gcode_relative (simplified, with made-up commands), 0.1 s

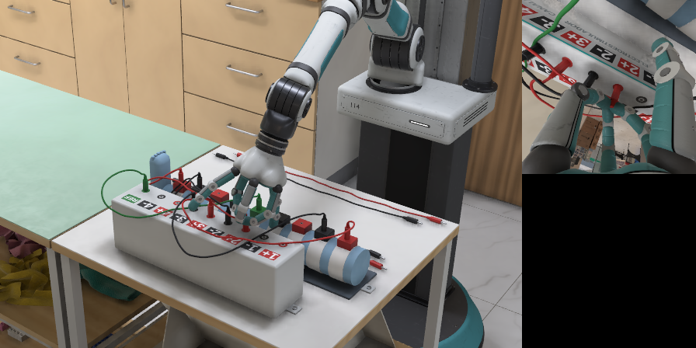R 823 83 146, 40 -14 -90, 48 87 8, 0, tips 0 -7 133, 92 -30 144, 5 5 135, -5 4 135, -92 -30 144. Base. Camera 1972 957 1006, -72 -52 -46, -59 81 1

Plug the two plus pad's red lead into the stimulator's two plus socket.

G91 G1 X0.0 Y-0.3 Z5.5
M100 (thumb) 0.0 -10.5 5.0
M100 (index) 5.6 -1.7 -4.3
M100 (middle) 7.0 9.4 4.5
M100 (ring) -7.0 9.5 4.5
M100 (little) -3.8 -1.2 -2.4
